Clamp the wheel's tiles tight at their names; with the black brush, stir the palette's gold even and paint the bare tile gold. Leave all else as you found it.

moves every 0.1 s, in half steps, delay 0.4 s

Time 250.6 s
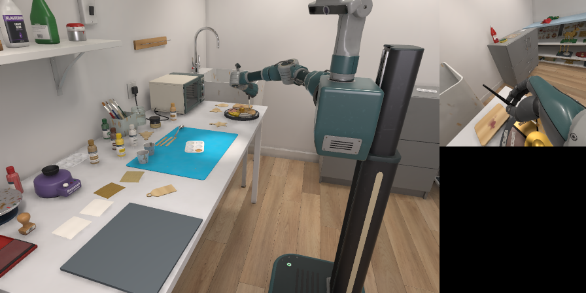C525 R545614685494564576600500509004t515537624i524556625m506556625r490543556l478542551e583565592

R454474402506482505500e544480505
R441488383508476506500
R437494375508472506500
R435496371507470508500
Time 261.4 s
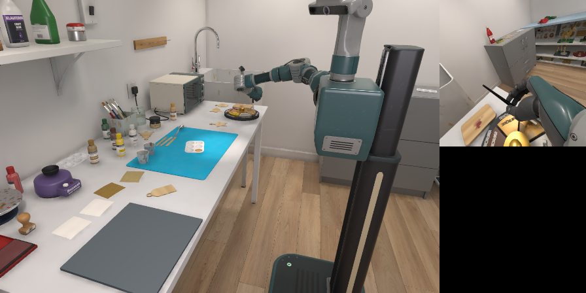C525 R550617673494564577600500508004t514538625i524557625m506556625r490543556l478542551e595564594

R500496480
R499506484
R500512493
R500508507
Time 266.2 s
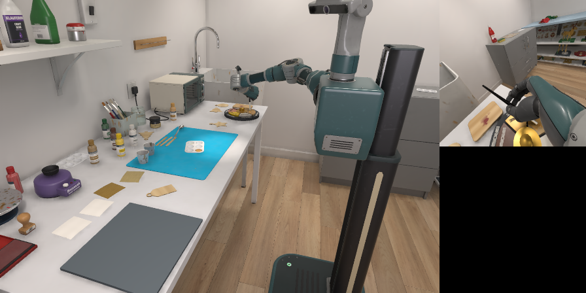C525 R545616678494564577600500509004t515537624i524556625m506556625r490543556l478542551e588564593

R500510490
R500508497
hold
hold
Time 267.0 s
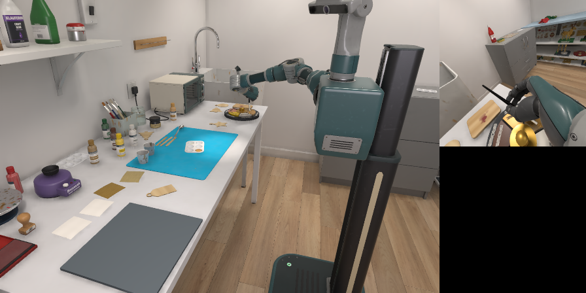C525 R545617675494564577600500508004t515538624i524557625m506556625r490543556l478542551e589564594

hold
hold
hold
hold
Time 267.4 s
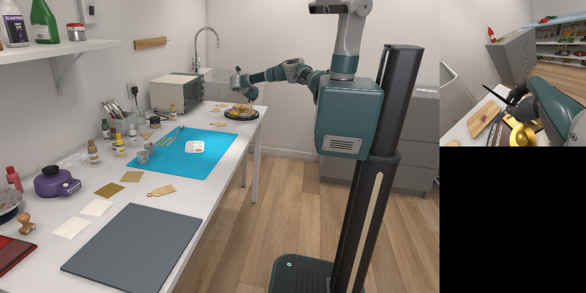C525 R545617675494564577600500508004t515538624i524557625m506556625r490543556l478542551e589564594

hold
R500498507
R500496517
R500498520
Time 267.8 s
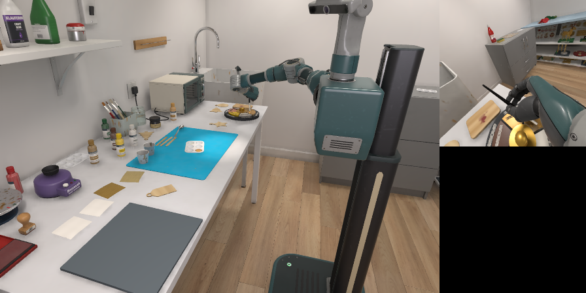C525 R545617674494564577600500508004t515538624i524557625m506556625r490543556l478542551e589563594

R501496518
R502490511
R504480501
R520470487
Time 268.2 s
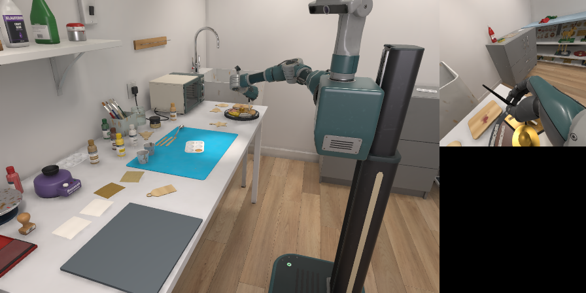C525 R544617678494564577600500509004t515538624i524557625m506556625r490543556l478542551e587564593

R538464479
R555470474
R556480472
R537490481
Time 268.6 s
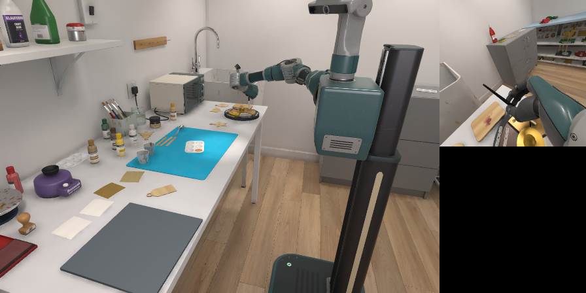C525 R546613679494564576600500509004t515538624i524557625m506556625r490543556l478542551e589563594

hold
R500498497500500500500
hold
R502498497
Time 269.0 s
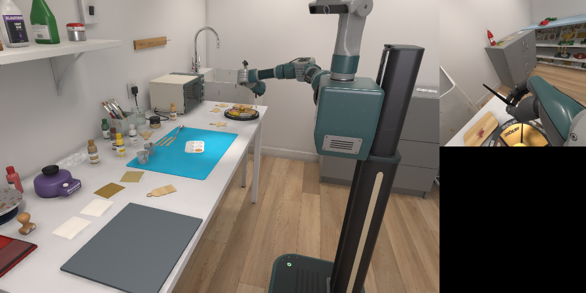C525 R556609674493564577600500508004t515538624i524557625m506556625r490543556l478542551e603562595

hold
hold
hold
R486490472e494488498
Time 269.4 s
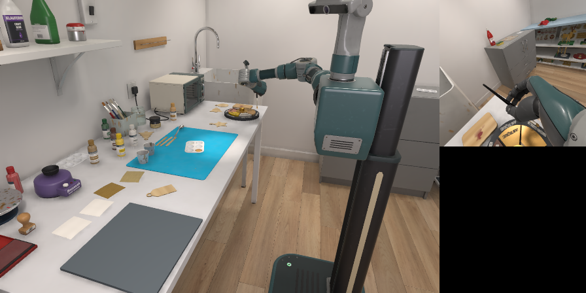C525 R556609674493564576600500509004t515538624i524557625m506556625r490543556l478542551e603562595

R467484445498498499500e491488498
R439488419493488492500e478490499
R420502404485478486500e464488498
R404508395482470481500
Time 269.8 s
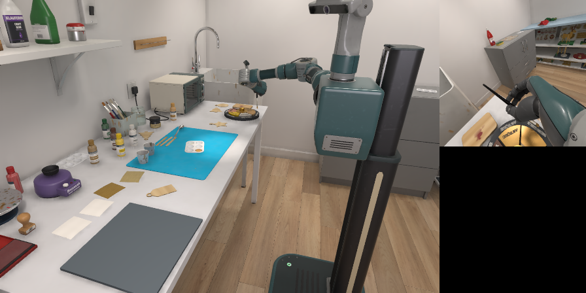C525 R555609672493564576600500509004t515538624i524557625m506556625r490543556l478542551e603562595

R396510392480466480500
R393514389477464478500
R393516386475462476500
R394520385474458475500
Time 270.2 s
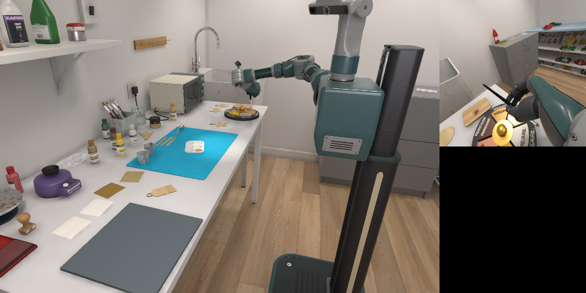C525 R539608653489571569597493523004t515538624i524557625m506556625r490543556l478542551e596559594

R395522383474458475500
R398524383474458475500e411488468
R399524378474458475500
R401526375474456475500
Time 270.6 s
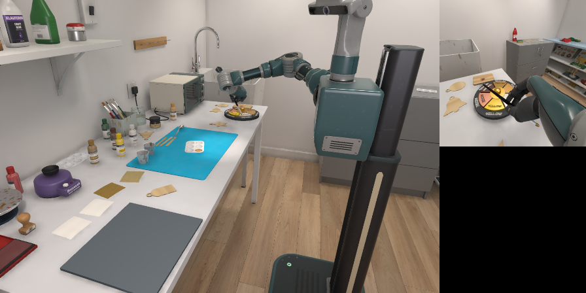C525 R516613629485584552584483551004t515538624i524557625m506556625r490543556l478542551e581556591

R402528371474456475500
R407528364474458475500
R406526359475458476500
R411526355477460478500
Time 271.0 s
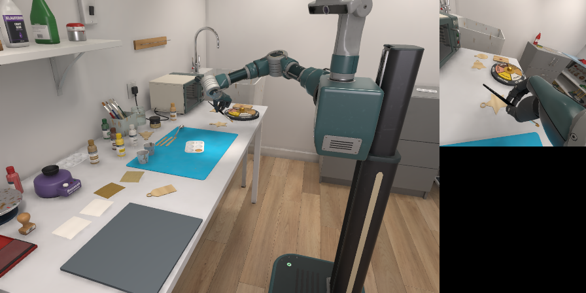C525 R497618606489594534565481574004t515538624i524557625m506556625r490543556l478542551e566554585

R414528355477462478500
R418534356477466480500
R425540363482470484500
R442540388488478489500
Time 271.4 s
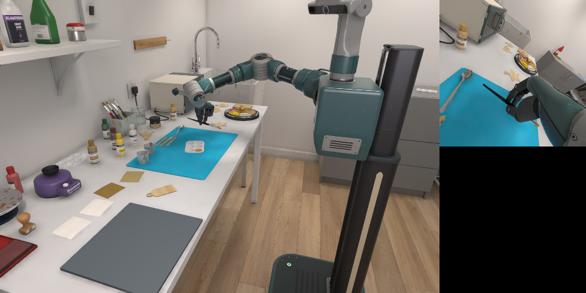C525 R475626572501599511532489594004t515538624i524557625m506556625r490543556l478542551e542557568

R457532417492486494500
R478516456
R495504484
R503498500500500500500
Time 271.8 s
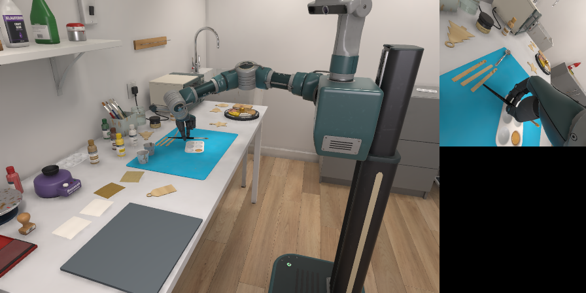C525 R460634544513599500510499599004t515538624i524557625m506556625r490543556l478542551e527564547

hold
hold
hold
hold
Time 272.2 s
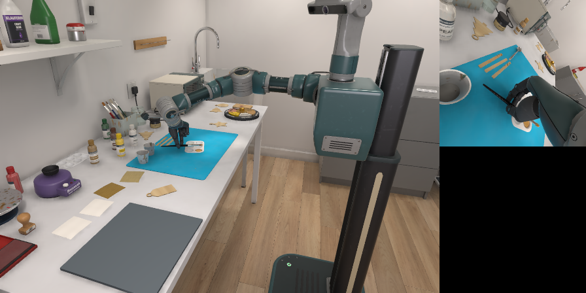C525 R457636538514599498507501600004t515538624i524557625m506556625r490543556l478542551e524566542

hold
R501500498
R500500500
hold
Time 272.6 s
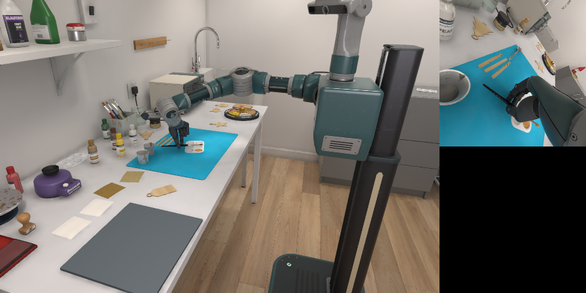C525 R457636538515599498507501600004t515538624i524557625m506556625r490543556l478542551e524566542

hold
hold
R504506498
R504514498500498500500
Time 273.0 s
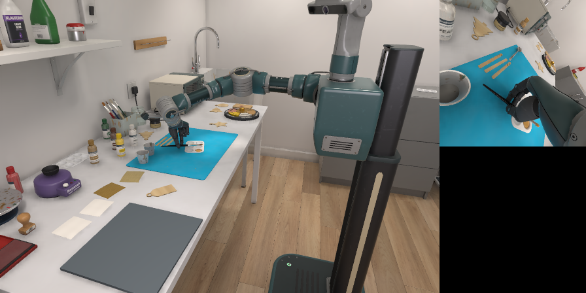C525 R457636538515599498507501600004t515538624i524557625m506556625r490543556l478542551e524566542

R503516500
R501512498
hold
hold
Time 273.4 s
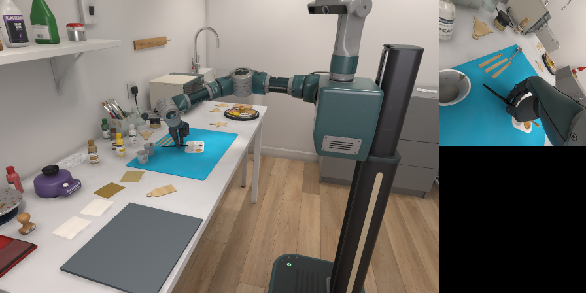C525 R457638538515599498507501600004t515538624i524557625m506556625r490543556l478542551e524567542

hold
Rt500508498i499496499m500496498
Rt501500500i500499500m500499500
Rt500499500i500501500m500501500
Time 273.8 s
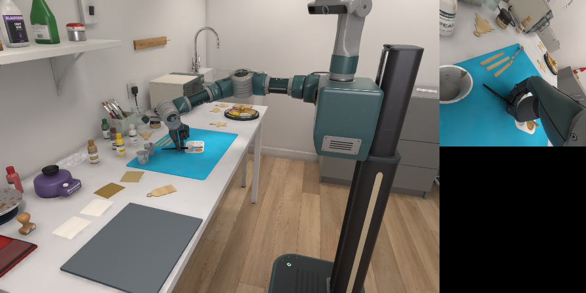C525 R457640538515599498506501600004t515538624i524557625m506556625r490543556l478542551e524568542

Rt500499500i500502500m500502500
Rt500499500i500503500m500503500
Rt500498500i500503500m500503500
Rt500492499i500508500m500508500r500499502l500499503
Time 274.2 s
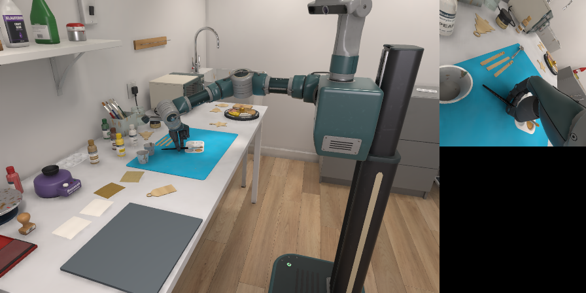C525 R457640538515599498506501600007t515535625i524557625m506556626r490543556l478542551e524568542

Rm500508500r500498506
Rt500494500r500500505l501498506
Rr500499503l500499504
R501496498r500500502l500500503
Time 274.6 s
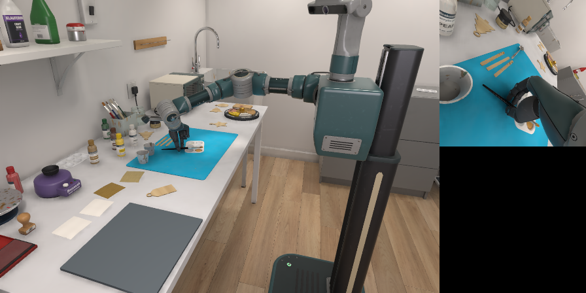C525 R457640538515599498506501600011t515534625i524560625m506560625r490543556l478542551e524568542

R501494498m501500500r500500502l500500502
R502478497r500500502
R504454498r500500502
R514438498502500511500r500500502l501500501
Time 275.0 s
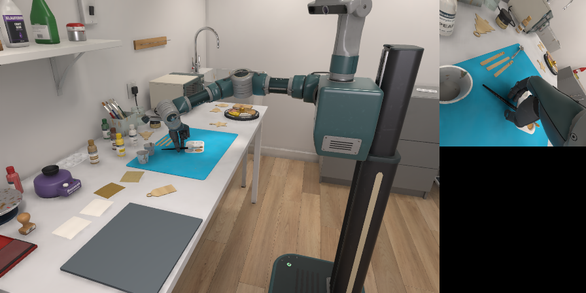C525 R457639538515599498506501600026t515526625i524567625m506567625r490541562l478540557e524568542

R533438500504500525500r500500502
R547442501502500537500r500499501
R559448502503500545500r500499501l500500501
R568456499504500551500
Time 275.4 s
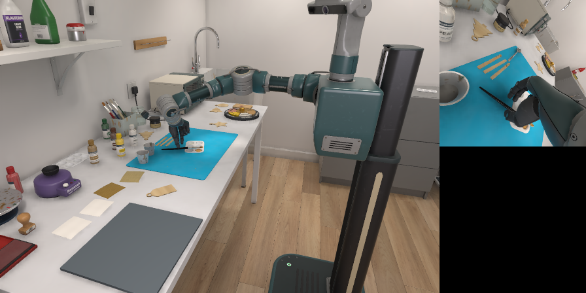C525 R457633538514599498507501600026t515526625i524567625m507567625r490541564l478540558e525565543

R572462497504500551500
R570466497502500544500
R552474497501500531500e545486539
R525488496
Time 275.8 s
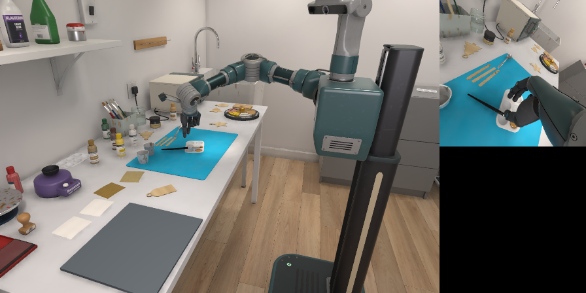C525 R466621539485599501506500600026t515526625i524567625m507567625r490540566l479539559e535555559

hold
R500500497
hold
hold
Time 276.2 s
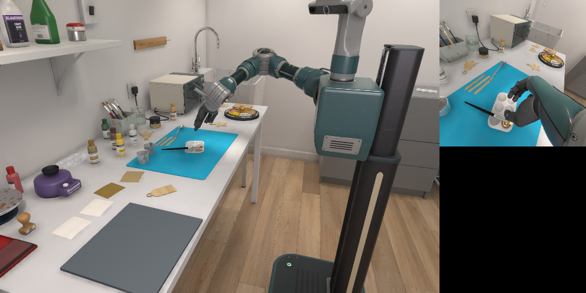C525 R478614540457590503506500600026t515526625i524567625m507567625r490540566l479539560e548550573

hold
hold
hold
hold
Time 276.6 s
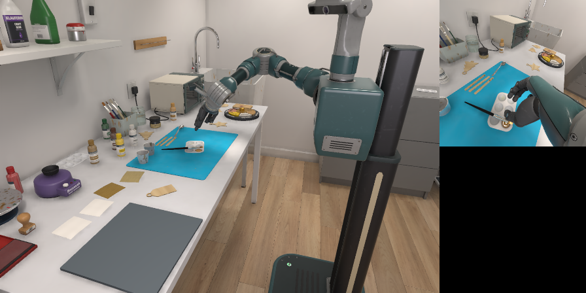C525 R478615540458591503507500600026t515526625i524567625m507567625r490540566l479539560e548550573

hold
hold
hold
hold
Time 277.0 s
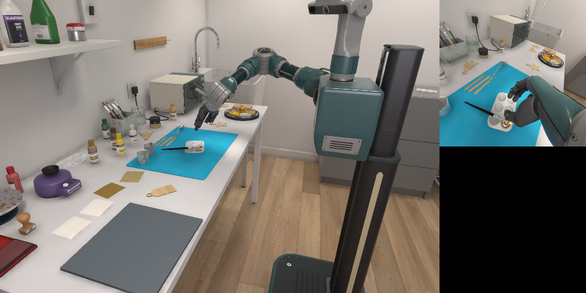C525 R477615540458591503507500600026t515526625i524567625m507567625r490540566l479539560e548550573

hold
hold
hold
hold
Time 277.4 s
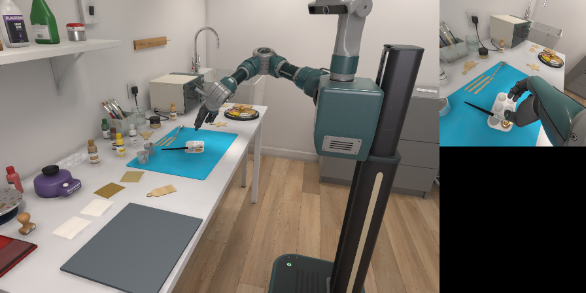C525 R477615540458591503507500600026t515526625i524567625m507567625r490540566l479539560e548550572

hold
hold
hold
hold
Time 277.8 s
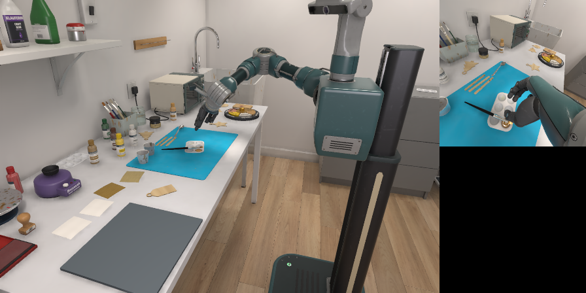C525 R477615540458591503507500600026t515526625i524567625m507567625r490540566l479539560e548550572

done
